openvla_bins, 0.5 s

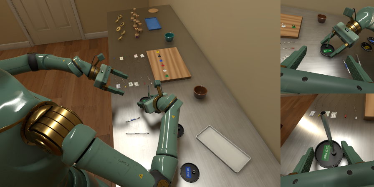R 28 34 884, -43 -6 90, 83 -43 36, 67. L -77 -42 837, 91 35 23, -10 71 -70, 98. Camera 691, -6 -69 -72

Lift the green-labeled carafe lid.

128 134 134 128 128 128 133 147 140 134 130 122 135 227
